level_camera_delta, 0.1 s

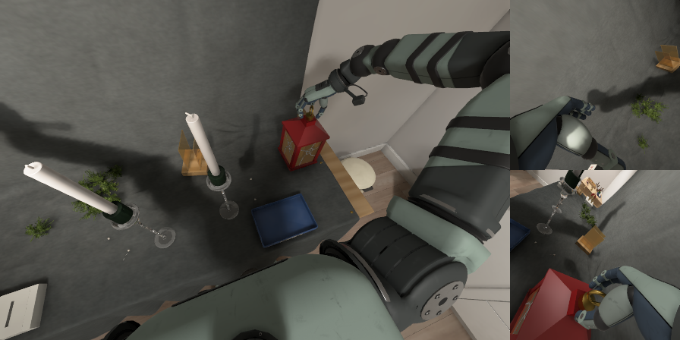R 181 450 481, 1 100 -1, -99 1 15, 39, tips 13 13 105, 20 65 105, 5 65 105, -8 34 54. L -643 166 87, 0 100 0, 15 0 -99, 81, tips 13 10 103, 18 -89 104, 3 -90 105, -11 -90 102. Base. Head -20 59. Camera 686, 0 86 51, 100 0 0

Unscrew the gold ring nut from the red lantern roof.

R499501501501556500499t500500500i500500500m500500500r500500501 L500500500500500500500t500500500 B500500500
